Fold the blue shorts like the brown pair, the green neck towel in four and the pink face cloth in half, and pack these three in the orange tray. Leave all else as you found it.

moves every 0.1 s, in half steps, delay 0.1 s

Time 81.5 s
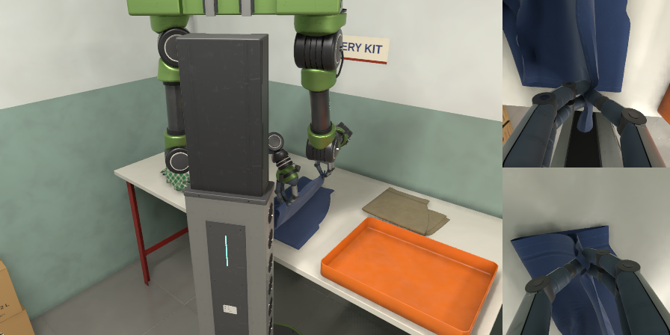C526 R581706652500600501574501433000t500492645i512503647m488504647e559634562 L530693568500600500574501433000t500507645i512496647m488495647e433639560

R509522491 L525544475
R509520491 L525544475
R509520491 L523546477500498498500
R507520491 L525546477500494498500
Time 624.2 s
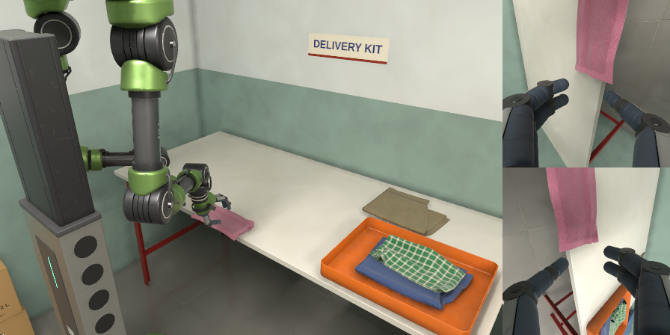C526 R468696556546571553547429553046t500468645i512531647m488531647e433623454 L430696590546571554453571447046t500532645i512469646m488469647e333623542

R498504500 L498504500
R500510498502500498500 L500510498502500498500
R501518496 L502518498502500496500
R501524496504500497500 L502522496504500497500
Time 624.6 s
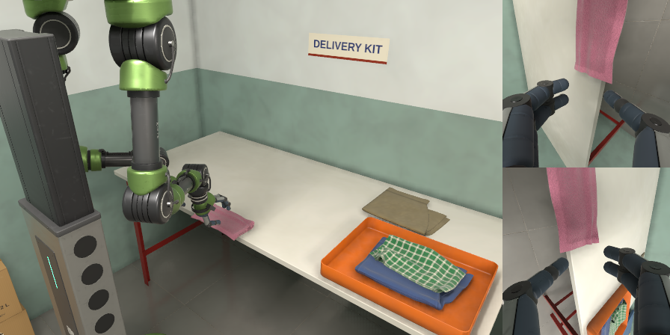C526 R468697556547570554546429553046t500468645i512531647m488531647e433623454 L429698590546570554454571447046t500532645i512469646m488469647e333623542

R501530496505500495500 L501530496505502495500
R502536498507500493500 L501534496507502495500
R502538498507500493500 L502538498507502493500
R502538498507502493500 L502540498507500493500
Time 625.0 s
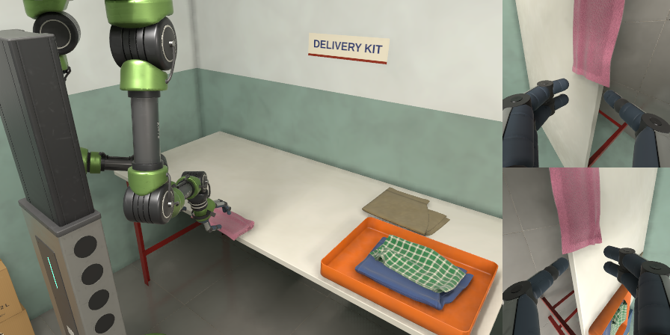C526 R468703556549567556544426551046t500468645i512531647m488531647e434623454 L430703589549567556455574450046t500532645i512469646m488469647e333623543

R502538498507502493500 L502540500507500493500
R502540500509500495500 L502540500507500493500
R504540501509500495500 L504540501507502493500
R504540501509500493500 L504540501507502493500
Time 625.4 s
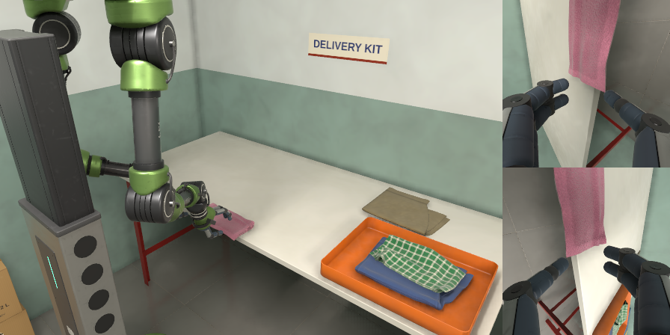C526 R469709556552563558541422547046t500468645i512531647m488531647e434624455 L431709590552563559459578453046t500532645i512469646m488469647e334624544

R504540502507500493500 L506540503507502493500
R502540502507500493500 L505540505509500493500
R503538504507500493500 L505540505509500493500
R505538505507500493500 L505538505507500493500
